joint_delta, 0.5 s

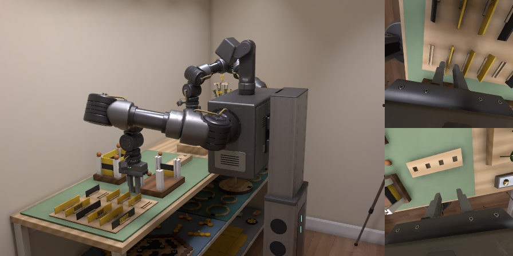R joints 127 46 -123 120 -73 18 -20, 455 -335 190, 0 0 -100, -1 -100 0, 37. L joints 105 27 -116 119 -67 2 90, 451 192 71, 0 0 -100, 100 0 0, 21. Torso joints 688. Base. Camera -464 1445 727, 44 -86 -25, -89 -45 -2

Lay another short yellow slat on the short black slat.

R500500500501500500500500 L470493478482522467486500 B500500500
